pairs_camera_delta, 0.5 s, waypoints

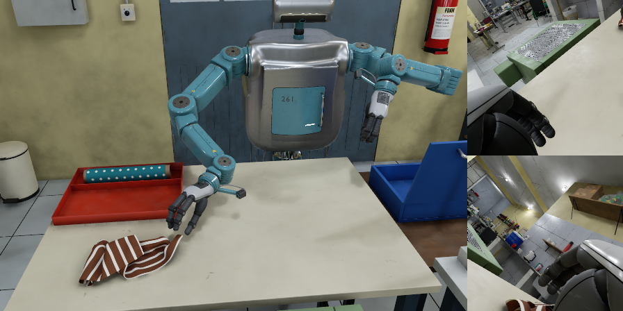R -132 184 1014, -37 91 -20, -40 -35 -85, 50, tips 15 15 124, 21 79 125, 4 80 125. L 398 -62 1204, -24 84 49, 18 -46 87, 27, tips 15 -26 124, 21 -68 125, 4 -68 125. Base. Camera 685, -2 -89 -46

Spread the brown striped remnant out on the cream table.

R: position x=-11 y=+27 z=-6 grip=+1 thumb thumb_x=+0 thumb_y=+0 thumb_z=+0 index index_x=+1 index_y=+0 index_z=+0 middle middle_x=+0 middle_y=+0 middle_z=+0 | L: position x=+0 y=+0 z=+0 grip=+1 thumb thumb_x=+0 thumb_y=+0 thumb_z=+0 index index_x=+1 index_y=-1 index_z=+0 middle middle_x=+0 middle_y=-1 middle_z=+1 | base forward=+0 left=+0 turn_left=+0.0
